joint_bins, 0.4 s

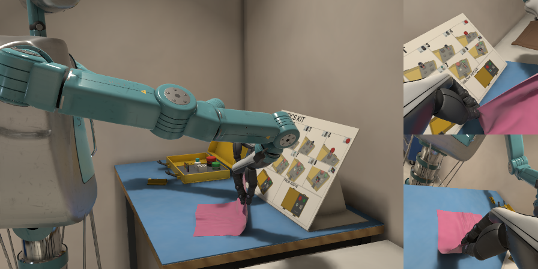R joints 75 -1 -59 17 91 -91 -109, 533 -75 94, 0 0 -100, -54 84 0, 0, tips 13 40 125, 22 49 125, 5 46 124. L joints 57 30 -58 79 52 -56 30, 591 126 108, -7 -23 -97, -97 26 0, 0, tips 14 -41 125, 22 -48 125, 6 -47 126. Torso joints 381. Base. Camera 249 -1112 480, 16 97 -19, 98 -17 -3

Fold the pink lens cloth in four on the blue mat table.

119 140 127 159 127 129 143 0 128 128 128 128 128 128 128 128 128 123 133 129 137 124 131 132 0 128 128 128 128 128 128 128 128 128 128 128 128 128
